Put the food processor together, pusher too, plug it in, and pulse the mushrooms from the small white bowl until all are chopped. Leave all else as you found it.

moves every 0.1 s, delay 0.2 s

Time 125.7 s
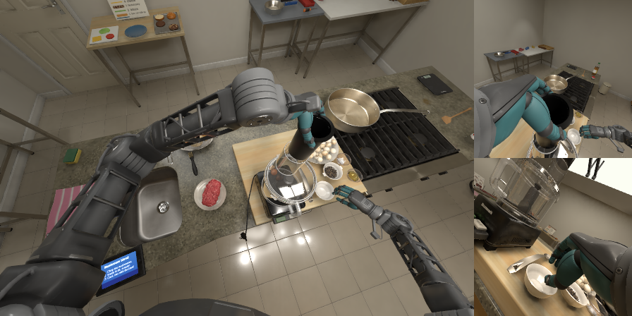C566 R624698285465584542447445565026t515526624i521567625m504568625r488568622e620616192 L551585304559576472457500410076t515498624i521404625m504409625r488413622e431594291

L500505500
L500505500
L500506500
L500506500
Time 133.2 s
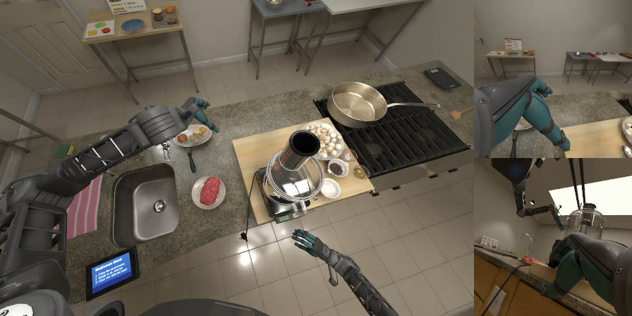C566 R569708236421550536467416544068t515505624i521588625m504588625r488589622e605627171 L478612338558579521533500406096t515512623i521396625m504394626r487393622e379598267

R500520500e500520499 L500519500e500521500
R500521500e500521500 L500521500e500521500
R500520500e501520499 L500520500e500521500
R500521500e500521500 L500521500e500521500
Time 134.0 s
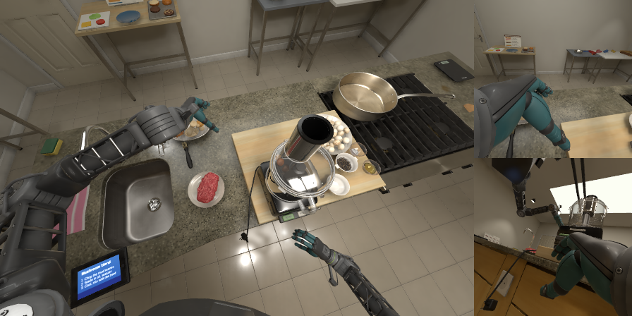C566 R569708236421550536467416544068t515505624i521588625m504588625r488589622e605627171 L478612338558579521533500406096t515512623i521396625m504394626r487393622e378598267

R500520500e501520499 L500520500e500521500
R501521500e500521500 L500521500e500521500
R500521500e500521500 L500521500e500521500
R499521500e500521500 L500522500e500521500
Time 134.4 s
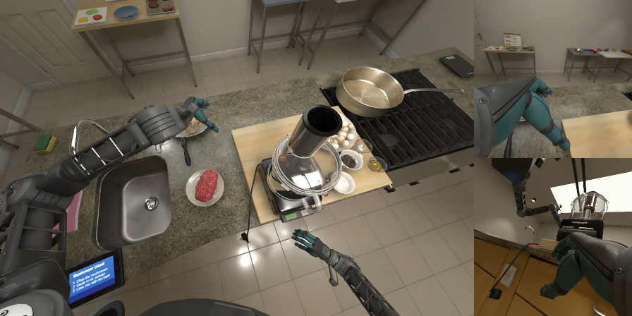C566 R569708236421550536467417544068t515505624i521588625m504588625r488589622e606627170 L478612338558579521533500406096t515512623i521396625m504394626r487393622e378598267

R500520500e500520500 L500521500e500521500
R500520500e500520500 L500520500e500520500
R500520500e500520500 L500519500e500520500
R500520500e500520500 L500519500e500520500
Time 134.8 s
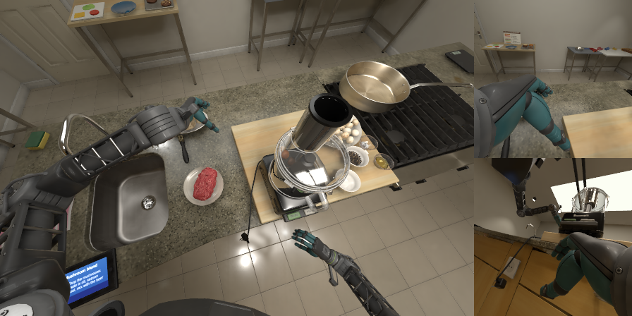C566 R569708236421550536467416544068t515505624i521588625m504588625r488589622e605627171 L478612338558579521533500406096t515512623i521396625m504394626r487393622e378598267

R500519500e501519499 L500519499e500520500
R500517500e503518498 L500517500e500519501
R500513500e504515496 L500513500e500517502
R500508500e502509497 L500508500e500511501
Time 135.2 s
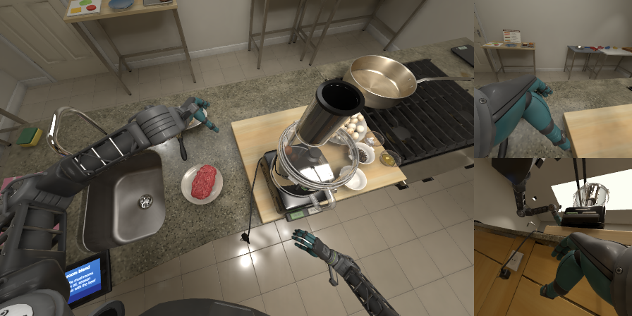C566 R569708236421550536467417544068t515505624i521588625m504588625r488589622e606627170 L478612338558579521533500406096t515512623i521396625m504394626r487393622e378598267

R501504500e500504499 L500504500
Re500501501
hold
hold
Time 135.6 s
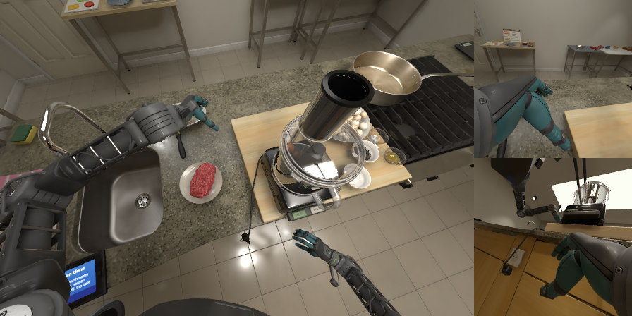C566 R569706236421550536467417544068t515505624i521588625m504588625r488589622e607627169 L478610338558579521533500406096t515512623i521396625m504394626r487393622e379598267

B499500501
B497499508
B492496521
B485493535
B479491549
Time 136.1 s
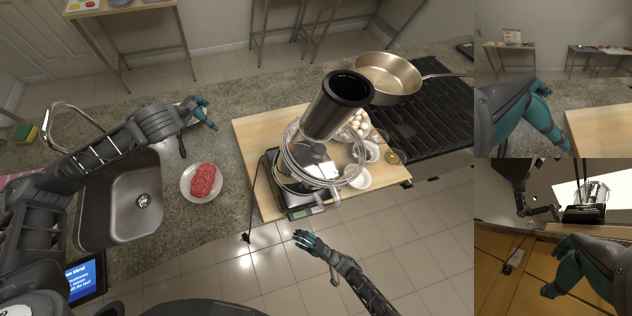C565 R569706236421550536467417544068t515505624i521588625m504588625r488589622e607627169 L478610338558579521533500406096t515512623i521396625m504394626r487393622e379598267

B474490560
B470489568
R499500500 B467490572
B466492574
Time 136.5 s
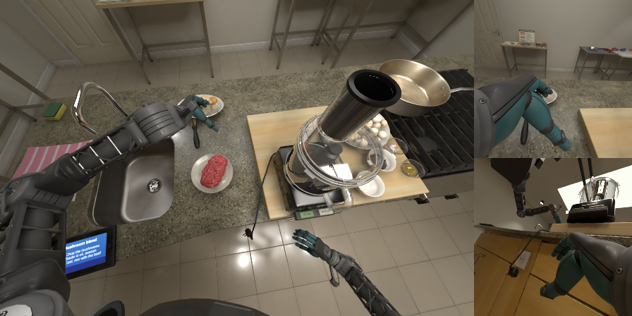C566 R569706236421550536467417544068t515505624i521588625m504588625r488589622e607627169 L478610338558579521533500406096t515512623i521396625m504394626r487393622e378598267

B467494572
B469496567
B473498559
B478499548
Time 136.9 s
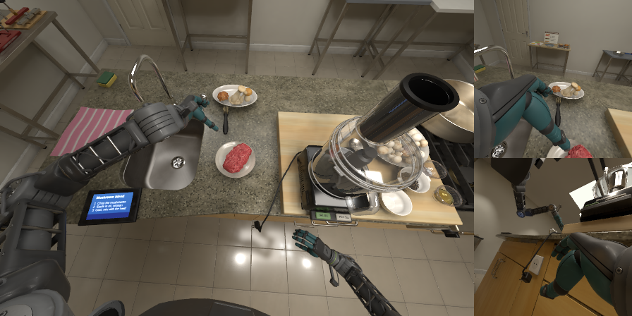C566 R568706236421550536467416544068t515505624i521588625m504588625r488589622e607627169 L478610338558579521533500406096t515512623i521396625m504394626r487393622e379598267

B484500535
B491501521
hold
hold
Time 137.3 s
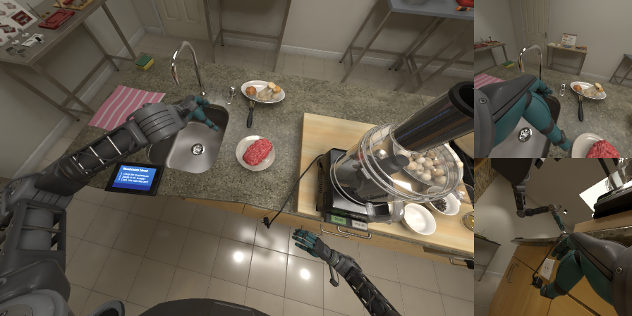C566 R568706236421550536467417544068t515505624i521588625m504588625r488589622e607627170 L478610338558579521533500406096t515512623i521396625m504394626r487393622e379598267

hold
hold
hold
hold
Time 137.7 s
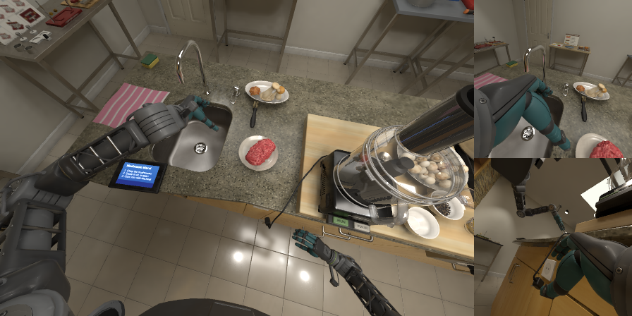C565 R569706236421550536467417544068t515505624i521588625m504588625r488589622e607627169 L478610338558579521533500406096t515512623i521396625m504394626r487393622e378598267

hold
hold
hold
hold
R495503504t500507500i500494500m500495500r500495500
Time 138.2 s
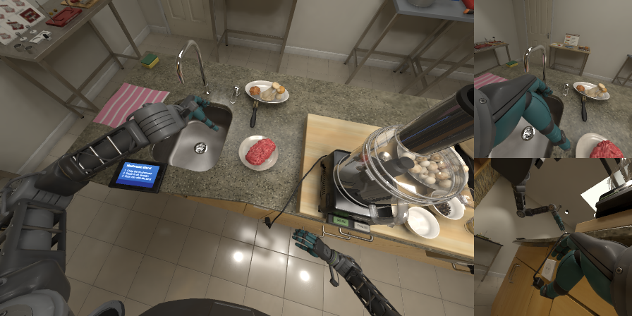C566 R569706236421550536467417544068t515505624i521588625m504588625r488589622e607627169 L478610338558579521533500406096t515512623i521396625m504394626r487393622e379598267

R489507509501501502500
R480513516502502503500i500494500m500495500r500495500
R472518521502503504500t500504500i500496500m500495500r500495500
R468521524502503504500t500504500m500499500
R467521525502503504500t501514499i500492500m500496500r500497500
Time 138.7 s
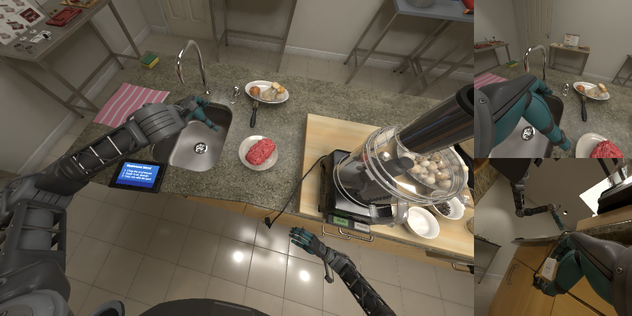C566 R564709240421548538470415543057t515511624i521582625m504583625r488584621e603631172 L478610338558579521534500406096t515512623i521396625m504394626r487393622e379598267

R470519523502503503500t500504500i500497500m500498500
R472516519501502502500t501512498i500493499m500494499
R477514515t499494501i500503500m500500501
R481511511m500501500
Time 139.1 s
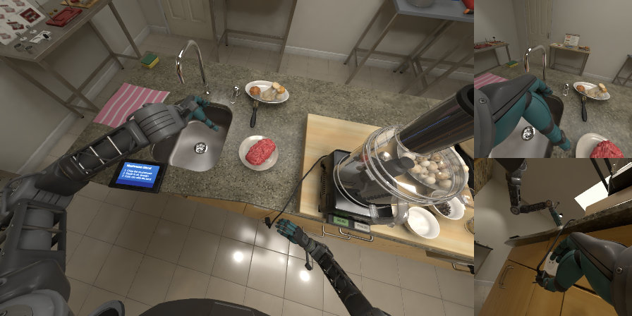C566 R551717250420541543477412541042t516521624i521576625m504579625r488580622e589642184 L478610338558579521534500406096t515512623i521396625m504394626r487393622e379598267

R486507507t499491501
R491505504
R496503502i500501500
hold
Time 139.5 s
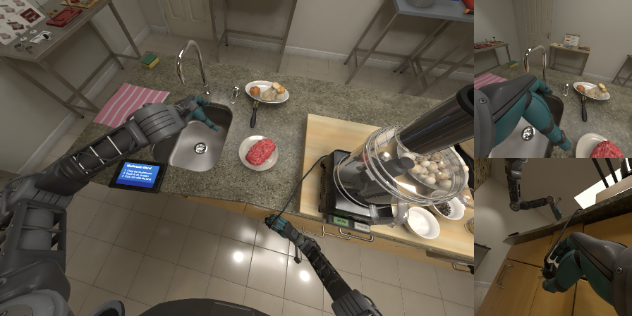C565 R543722256420541544478412541048t515516625i521578625m504579625r488580622e581645192 L478610338558579521534500406096t515512623i521396625m504394626r487393622e379598267

hold
hold
R501500500
hold
hold
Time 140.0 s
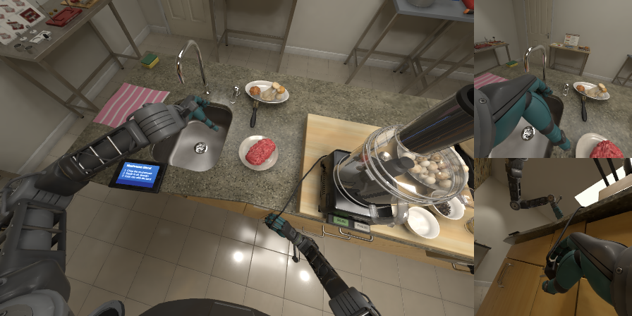C566 R542723256420541544477412542050t515514624i521579625m504579625r488580622e580646193 L478610338558579521533500406096t515512623i521396625m504394626r487393622e379598267

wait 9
Rt500505500i500495500m500495500r500495500
hold
Rt500505500i500495500m500495500r500495500
Rt500504500i500496500m500495500r500495500
Rt500504500i500496500m500495500r500495500
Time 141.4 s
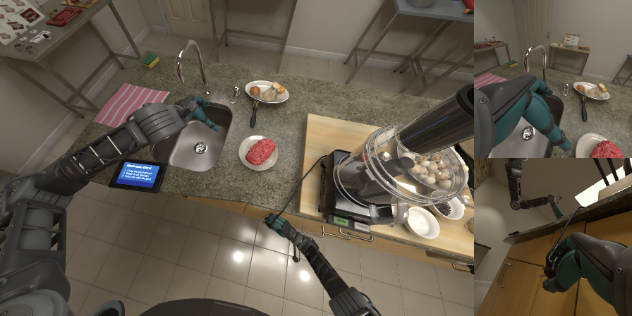C566 R542723256420541544477412542042t515518624i521575625m504575625r488576622e580646193 L478610338558579521533500406096t515512623i521396625m504394626r487393622e379598267

Rt500504500i500496500m500495500r500495500
Rt500504500i500496500m500495500r500495500
Rt500504500i500496500m500495500r500495500
Rt500504500i500496500m500495500r500495500
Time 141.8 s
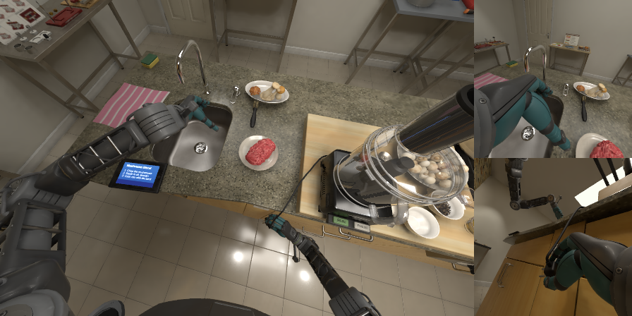C566 R542723256420541544477412542032t515522624i521570625m504569625r488570622e580646193 L478610338558579521533500406096t515512623i521396625m504394626r487393622e379598267

Rt500499500i500496500m500501500r500495500
Ri500498500m500501500r500495500
Rt501513497i500495499m500496499r500497500
Rt502526493i499489497m500492498
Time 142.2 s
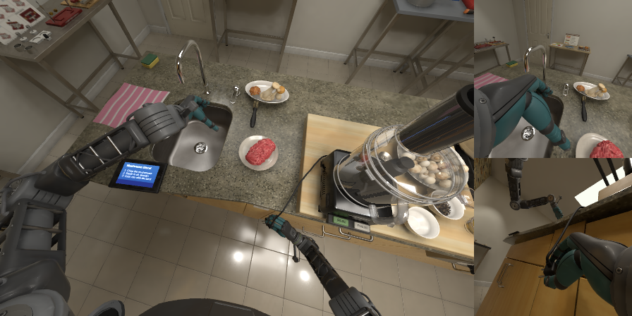C566 R542723256420541544477412542029t515523625i521567625m504567625r488564622e580646193 L478610338558579521533500406096t515512623i521396625m504394626r487393622e379598267

Rt503533488i499484494m500490496
Rr500499500
Ri500482494m501488496r500497500
Rt503531488m501489496r500498500
